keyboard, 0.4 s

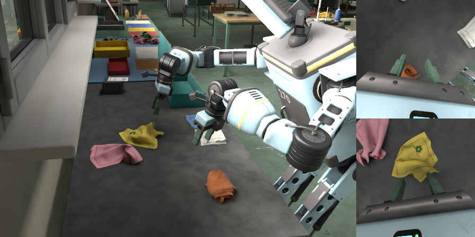R -88 579 1443, -29 95 -6, -18 1 98, 56. L 91 554 1113, -26 93 25, 71 1 70, 50. Base. Camera 710, 1 40 92, 100 -2 0

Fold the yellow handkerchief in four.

R> a51 f22 w3 k1 j4 L> d13 f4 w11 i5 q1 j6
